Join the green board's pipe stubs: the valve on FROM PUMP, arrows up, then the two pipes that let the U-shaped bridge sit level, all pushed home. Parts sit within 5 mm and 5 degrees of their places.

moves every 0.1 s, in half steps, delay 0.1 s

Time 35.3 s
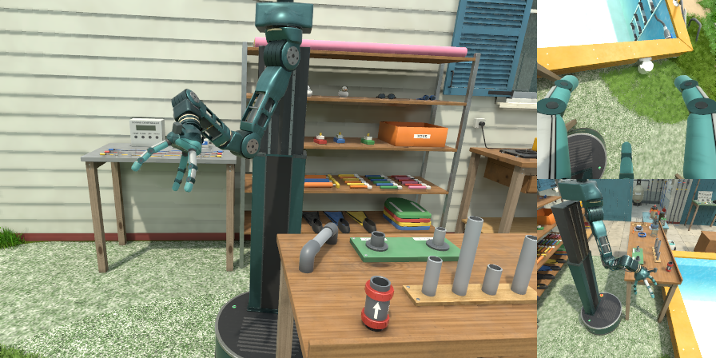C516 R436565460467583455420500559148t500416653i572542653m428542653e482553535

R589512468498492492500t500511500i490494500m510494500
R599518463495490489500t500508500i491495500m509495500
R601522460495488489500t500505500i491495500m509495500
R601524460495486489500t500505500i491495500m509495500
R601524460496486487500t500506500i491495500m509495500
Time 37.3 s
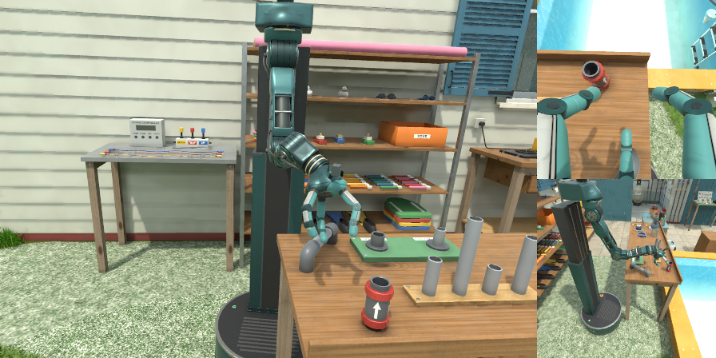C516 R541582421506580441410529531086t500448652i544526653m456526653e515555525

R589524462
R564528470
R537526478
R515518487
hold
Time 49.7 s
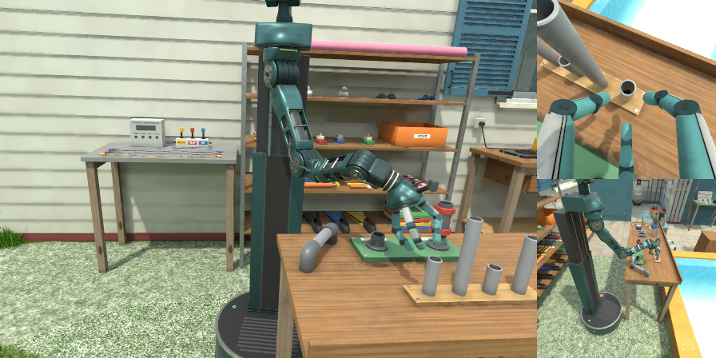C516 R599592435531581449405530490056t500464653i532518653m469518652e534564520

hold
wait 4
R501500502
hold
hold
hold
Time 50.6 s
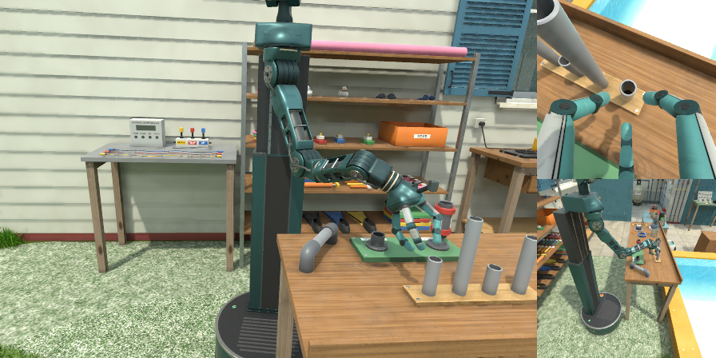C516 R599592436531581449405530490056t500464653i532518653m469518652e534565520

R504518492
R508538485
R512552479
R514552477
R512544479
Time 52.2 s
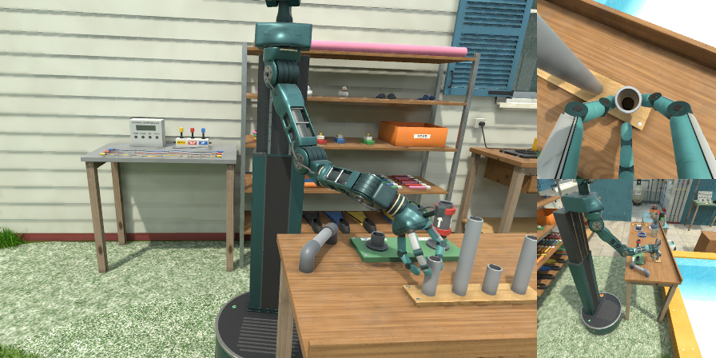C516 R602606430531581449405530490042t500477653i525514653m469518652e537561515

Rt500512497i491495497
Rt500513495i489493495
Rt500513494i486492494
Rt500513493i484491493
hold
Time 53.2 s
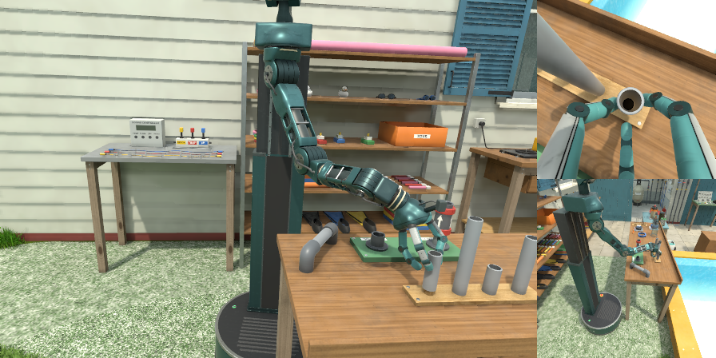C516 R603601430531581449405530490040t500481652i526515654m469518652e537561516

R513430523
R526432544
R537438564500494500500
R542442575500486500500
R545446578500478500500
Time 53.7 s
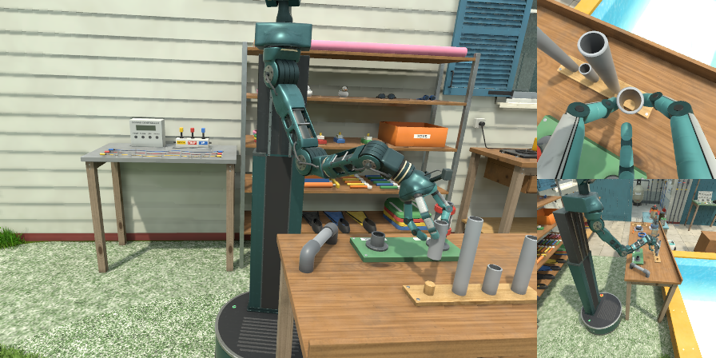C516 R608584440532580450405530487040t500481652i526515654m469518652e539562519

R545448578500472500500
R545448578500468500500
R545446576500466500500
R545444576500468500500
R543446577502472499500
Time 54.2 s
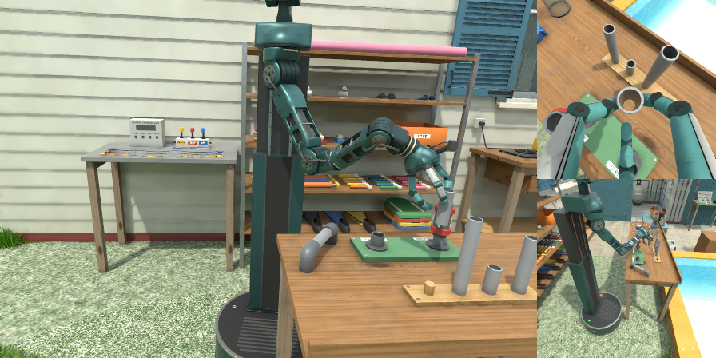C516 R620570461544580460412529463040t500481652i526515654m469518652e543562522

R542452575502478499500
R541460571500486500500
R533478559501492502500
R523490541
R513498521
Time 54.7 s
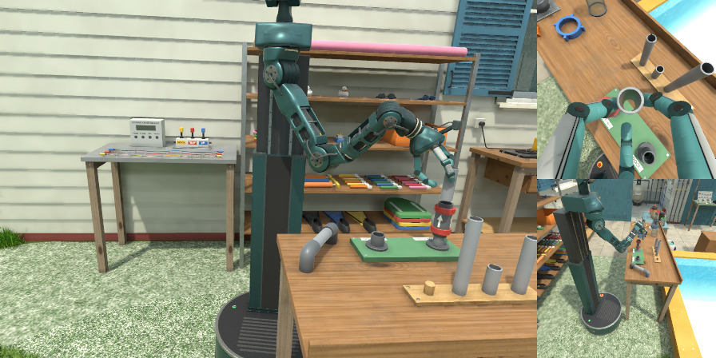C516 R630561479549581467418529451040t500481652i526515654m469518652e550560525

hold
hold
hold
hold
R509500516501500497500
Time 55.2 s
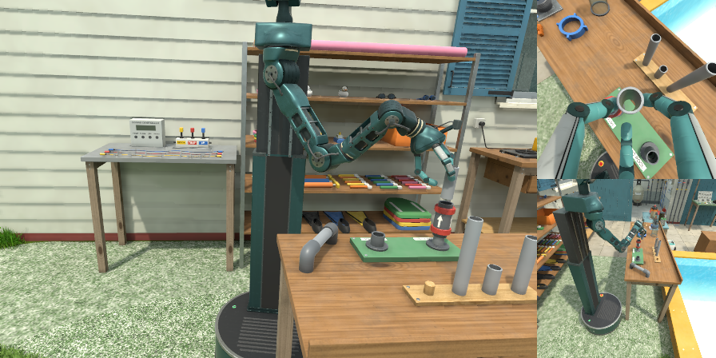C516 R631560480549581467418529451040t500481652i526515654m469518652e551560526

R521504533
R526510542501500497500
R525518540501500497500
R517526528
R509530514
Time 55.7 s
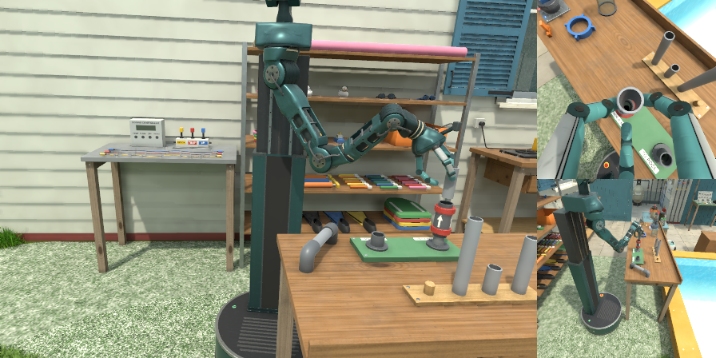C516 R637563488550580468419531451040t500481652i526515654m469518652e552562530

R501530504502500499500
R498526501
R498524501
R500526500
R501526502
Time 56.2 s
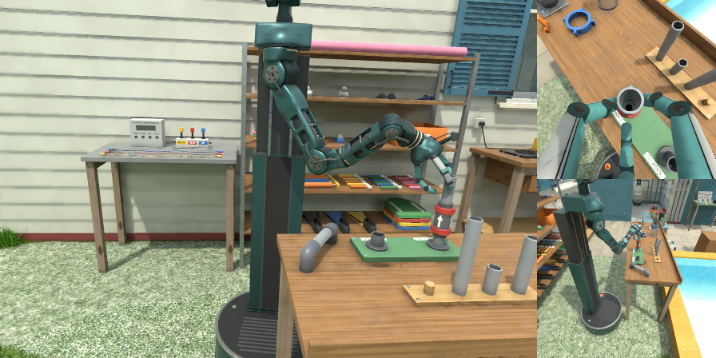C516 R637570489550580468419532452040t500481652i526515654m469518652e549565533

R500522500
R500512500
R498510501
hold
hold
R500504500t500499500i498499499
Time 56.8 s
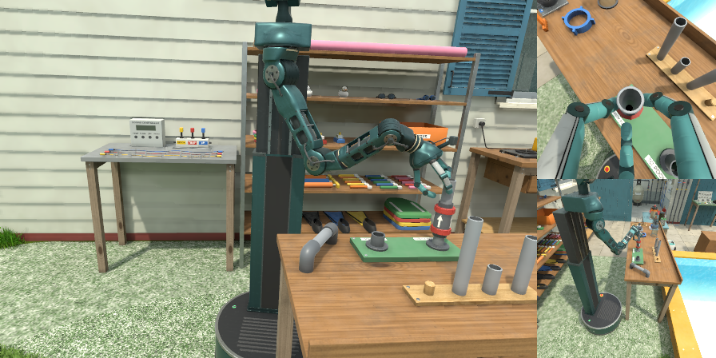C516 R637573490551580468419532451040t500481652i526515653m469518652e548566534

R499500498t500499500i500500501
R499500498i501500500m499501500
Rt500499500i501501500m498501500
R500500500t500499500i501501499m497502500
Rt500498500i502501500m497502500
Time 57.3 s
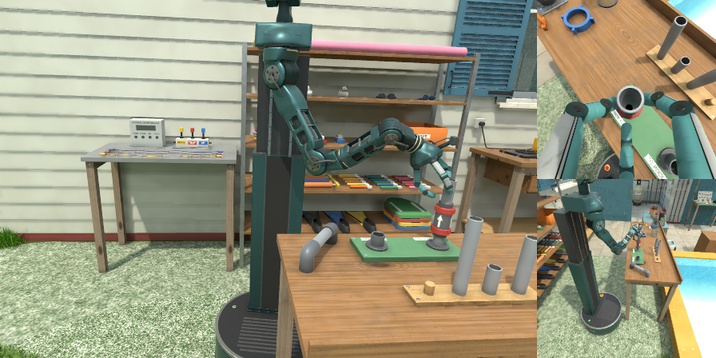C516 R637573489551580468419532451044t500479652i528516654m468519652e548566534

Rt500486500i506503499m493504500
Rt500484500i504502499
Rt500488500i502501499m497502500
R499496503m501500500
R492482507m503498500
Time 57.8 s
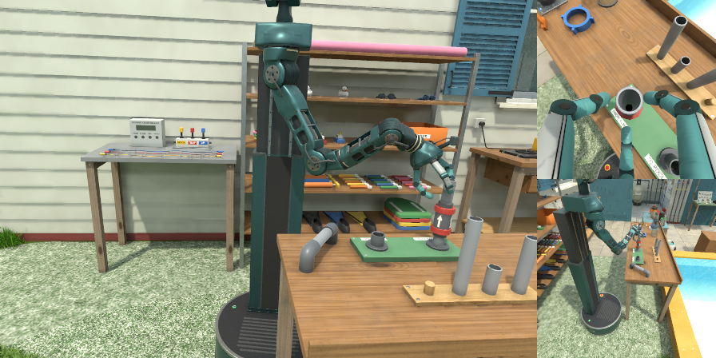C516 R637573489550580468419532452062t500464652i532518653m461522652e548566534

R481464512m504498500
R472450511m504498500
R465446502m504498500
R460456473m504498500
R456472438
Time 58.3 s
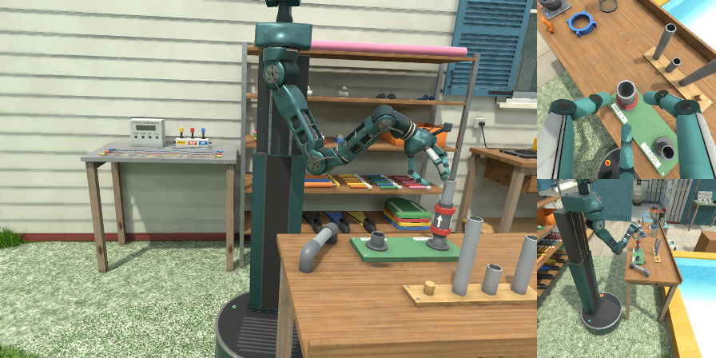C516 R631563491551580468419532451059t500464652i532518653m466520652e548565533

R460490412500504500500
R462504399501508502500
R467514395501516502500
R472520396501524504500
R476528396499528504500
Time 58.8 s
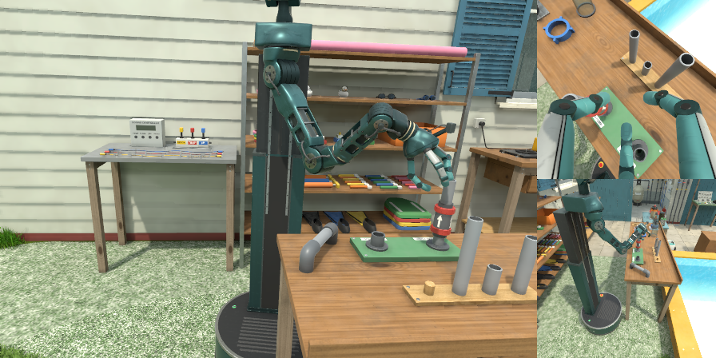C516 R621562467547581465415532458057t500464652i532518653m468518652e545561522

R481534399499530504500
R487544404499528504500
R492548413499524504500
R497544436499518503500
R500534460498512501500
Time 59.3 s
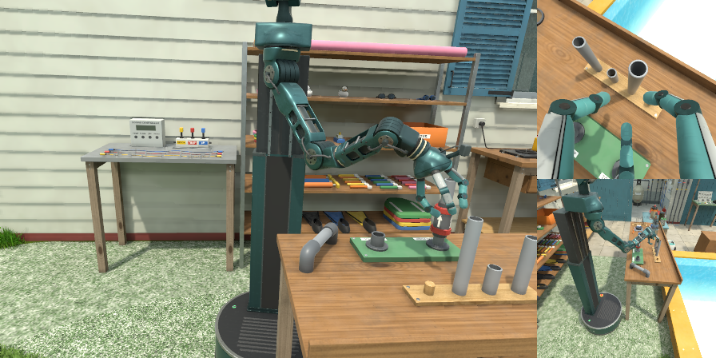C516 R617573442534583456406528480057t500464652i532518653m468518652e545556514

R501520483
hold
hold
hold
R505514494
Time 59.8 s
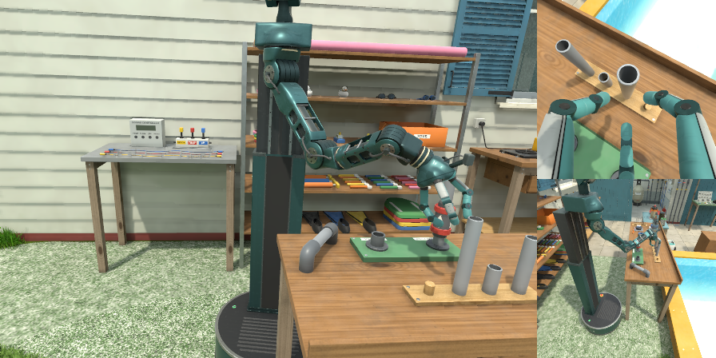C516 R617576438533583454406528483057t500464652i532518653m468518652e546555513

R509530489
R515546481
R518554478
R516552478
R513542481
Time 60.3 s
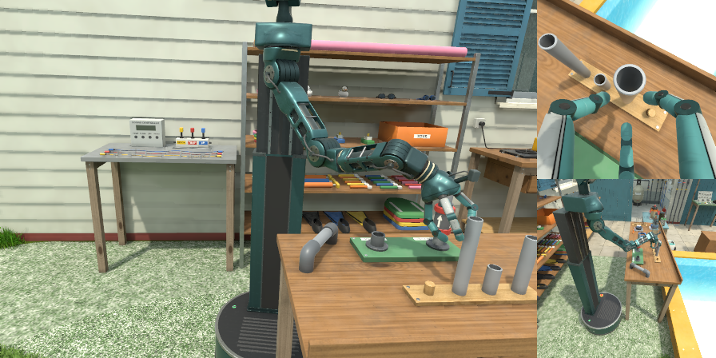C516 R620586434533583454405528483057t500464652i532518653m468518652e547553512

R510532484
R507524489
R505512494
hold
hold
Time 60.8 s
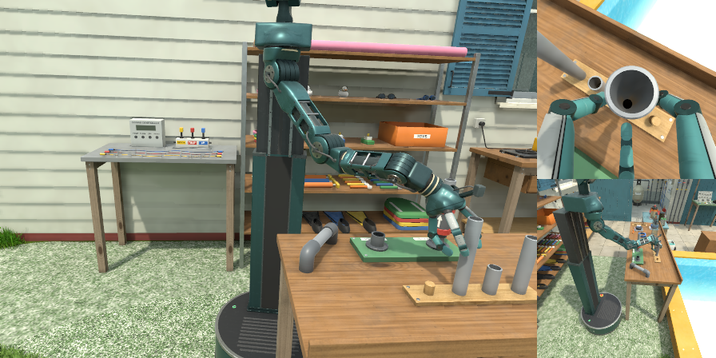C516 R622592431533583454406528483057t500464652i532518653m468518652e549549509

hold
Rt500515500i490494500
hold
Rt500514500
hold
Rt500507499i495497499
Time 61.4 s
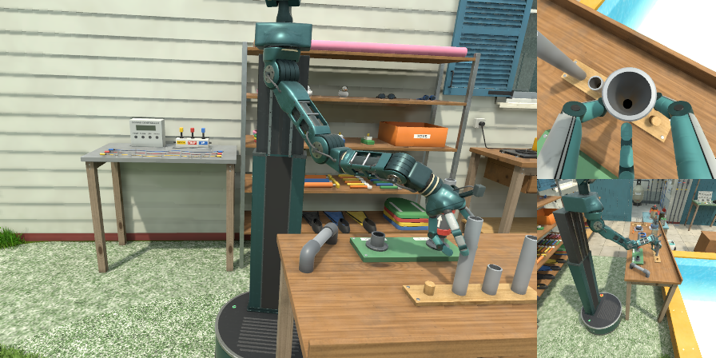C516 R622592431533583454406528483043t500477653i525514653m468518652e549549509

Rt500510498i492495497
Rt500511497i489494496
R500502500t500512497i486492495
Rt500511495i484491493
hold
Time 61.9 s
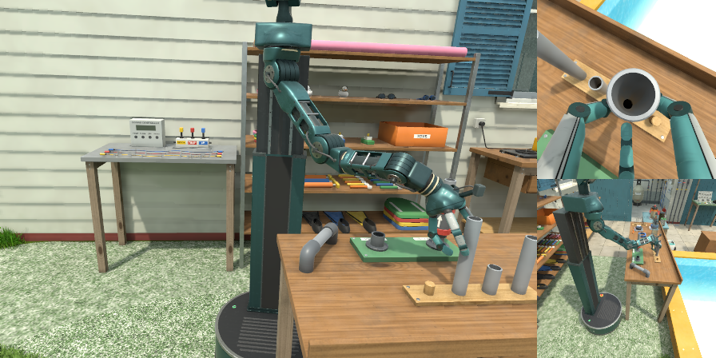C516 R622592431533582454406528483041t500481653i526515654m468518652e549549509

hold
R500484500
R500464500
R500446500
R495440506
R484446524500498500500
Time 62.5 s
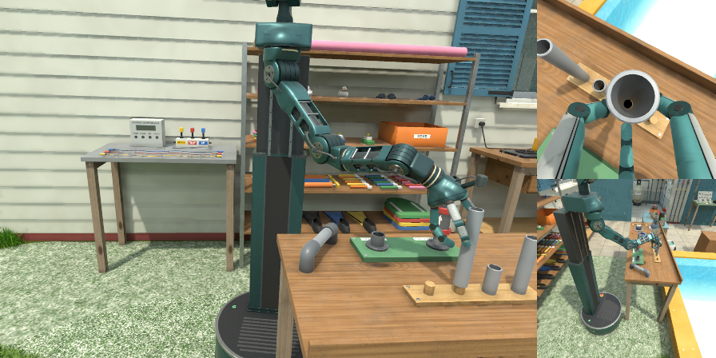C516 R622585432533583454406528483040t500481653i525515653m468518652e549549509

R470460545
R456474568500496500500
R448480581500494500500
R444484589500492500500
R442486589500492500500
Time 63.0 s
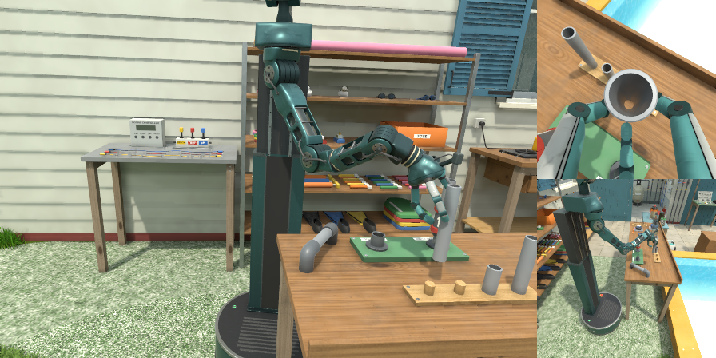C516 R612576447535582455406528479040t500481653i525515653m468518652e543559517

R444490591500494500500
R446492590503494501500
R448490587
R451490580
R463494564500498500500
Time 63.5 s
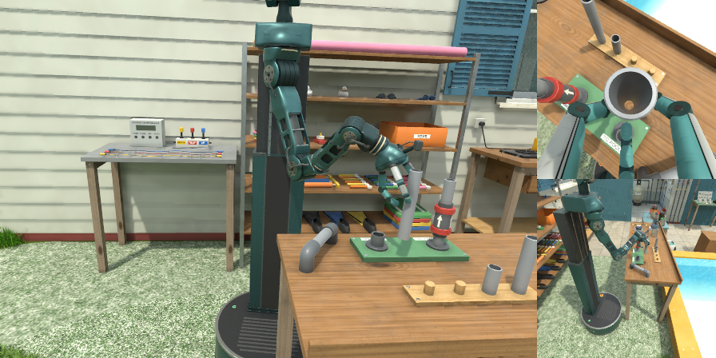C516 R599574467536583457407528475040t500481653i525515653m468518652e532571531

R476500543
R488502521
hold
R500500500
hold
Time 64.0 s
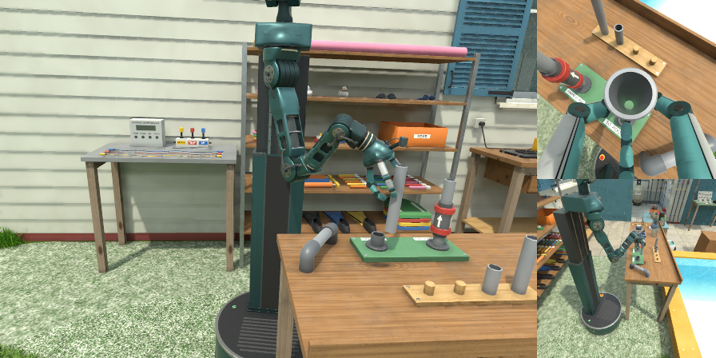C516 R593573477537583457407528475040t500481653i525515653m468518652e528574538

R499500504
R491500518
R480502531501500497500
R474510539
R474520539503500497500
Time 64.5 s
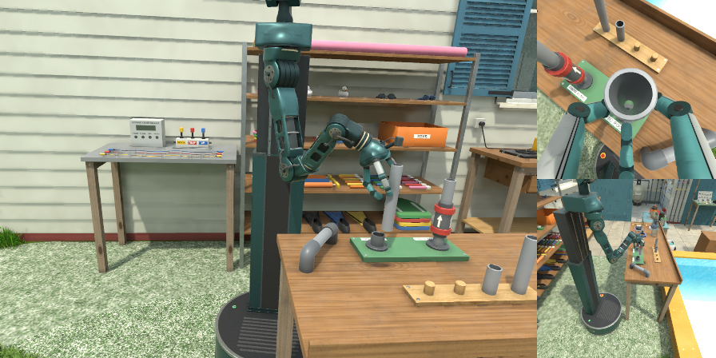C516 R591574481538583458408529475040t500481653i525515653m468518652e526575541

R484526528
R491528513
R497528503
R500528500
R500528500
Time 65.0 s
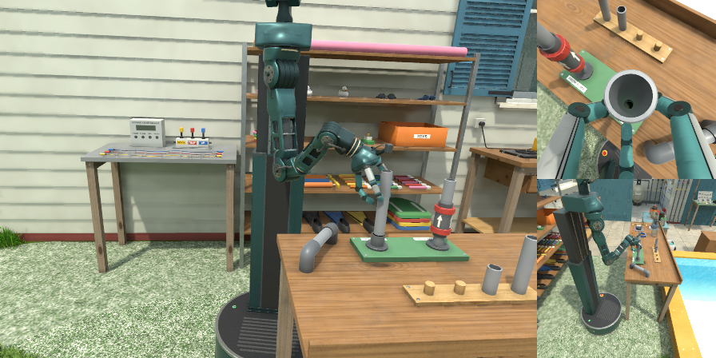C516 R588580486538583459408530475040t500481653i525515653m468518652e520578549

R500526500
R498524501
R500522500
R500514500
hold
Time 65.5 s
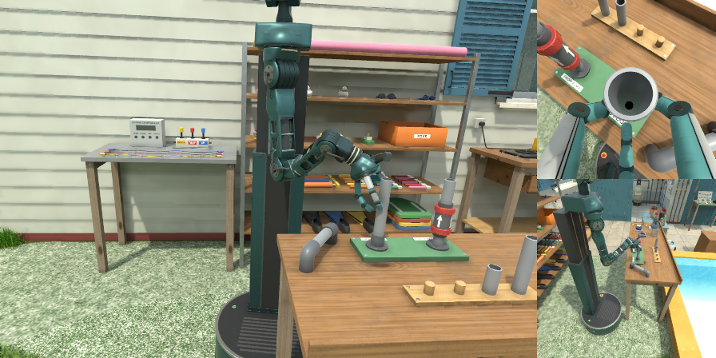C516 R588586486539582458408531475040t500481653i525515653m468518652e518578552

hold
hold
R500504500t500499500i498499500
R500500500t500499500i500500501
Ri501500500m499501500
R502500499t500499500i501501500m498501500
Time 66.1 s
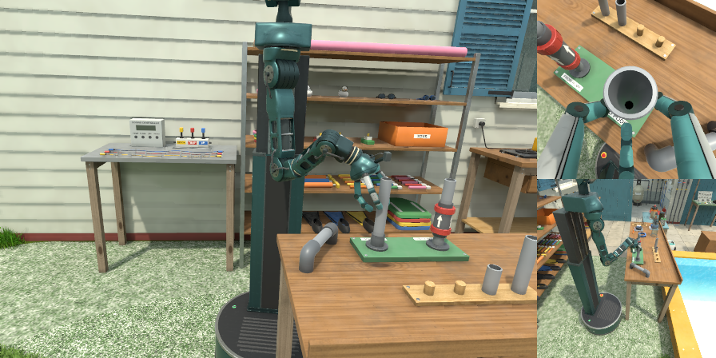C516 R588586486539582458408531475042t500479653i526515654m468518652e518578552

R500500500500500500500i501501499m497502500
Rt500497500i502501499m497502500
Rt500487499i506504499m493504500
Rt500485499
Ri503502499m496502500
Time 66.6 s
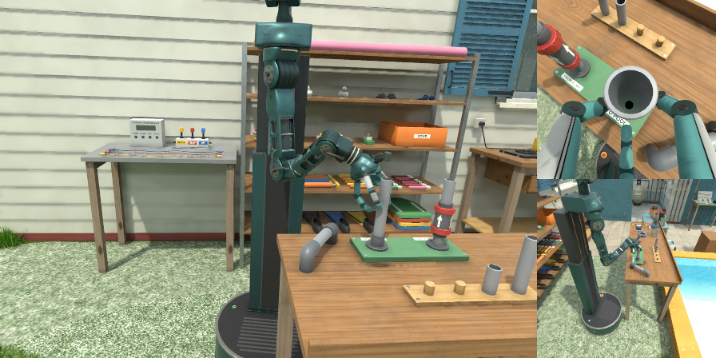C516 R588586486539582459408530475054t500472653i531518653m463521652e518578552

Rt500495500m500500501
Ri499499500m502499500
Rt500497500i502501500m501500500
R495488506t500491500i507504500m495503499
R489470512t500491500m495503500
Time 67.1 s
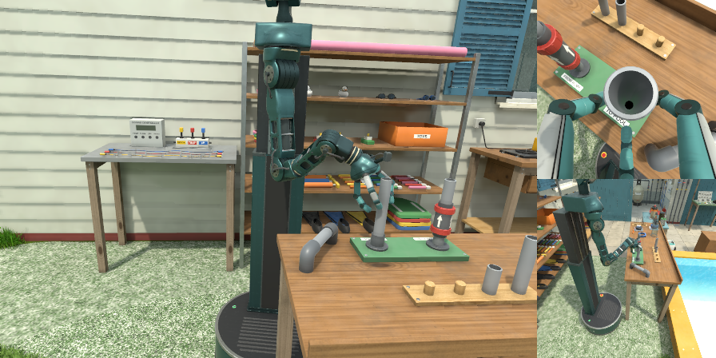C516 R588586486539582459408530475064t500462652i533519652m462522652e518578552

R478456517i506503500m497502500
R470454520m501500500
R450470515m502499500
R426496504501498502500
R404518494501498504500
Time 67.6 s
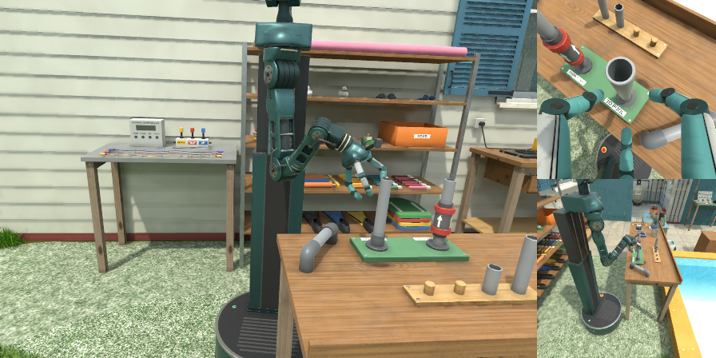C516 R579577490539582459408531475076t500454652i540523652m459524652e517578552

R395528484502498506500
R394534476504496505500
R394538470504496505500
R399540466
R403542465502498506500
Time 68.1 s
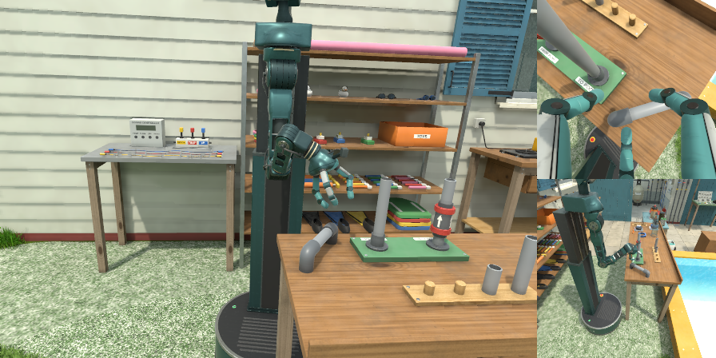C516 R552585485537584461408528472076t500454652i540523652m460523652e512579557

R425542469
R453538477
R479528486501500502500
hold
hold
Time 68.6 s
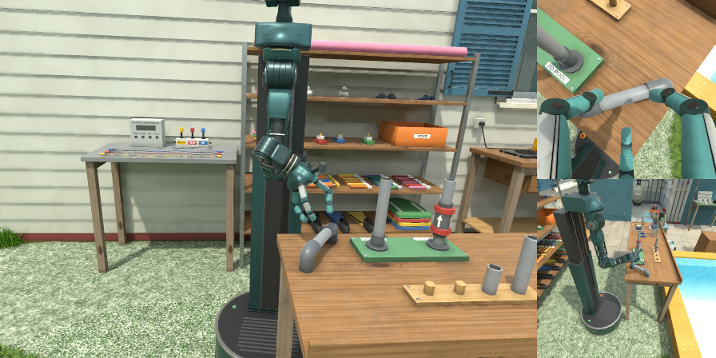C516 R538594479536585462408527471076t500454652i540523652m460523652e510579554

hold
R500502500
R505516496500496500500
R510530493500492500500
R512536492500484500500
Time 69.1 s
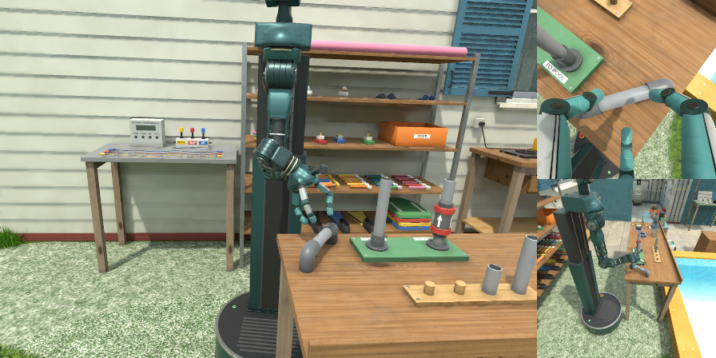C516 R539595479536585463408526471076t500454652i540523652m460523652e510579554

R512536490500478500500
R510532491500476500500
R510526491500476500500
R510526493500478500500
R510524493500482500500
